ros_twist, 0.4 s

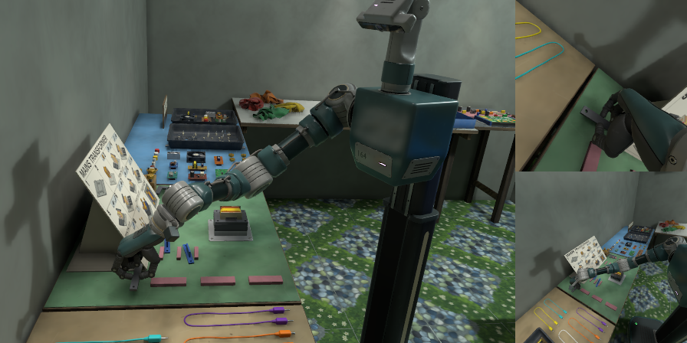R 694 -78 27, 0 0 -100, 93 -37 0, 5, tips 18 33 106, 18 60 108, 6 45 62, -10 43 56, -22 41 51. Base. Camera 897 803 644, -47 -81 -35, -88 48 7

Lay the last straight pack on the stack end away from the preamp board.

twist: {linear: {x: -0.001, y: 0.000, z: 0.087}, angular: {x: 0.00, y: 0.00, z: 0.00}}
gripper: {position: 0.000}
thumb: {thumb_x: 0.000, thumb_y: 0.000, thumb_z: 0.000}
index: {index_x: 0.000, index_y: 0.000, index_z: 0.000}
middle: {middle_x: 0.000, middle_y: 0.000, middle_z: 0.000}
ring: {ring_x: 0.000, ring_y: 0.000, ring_z: 0.000}
little: {little_x: 0.000, little_y: 0.000, little_z: 0.000}
cmd_vel: {linear: {x: 0.000, y: 0.000}, angular: {z: 0.000}}
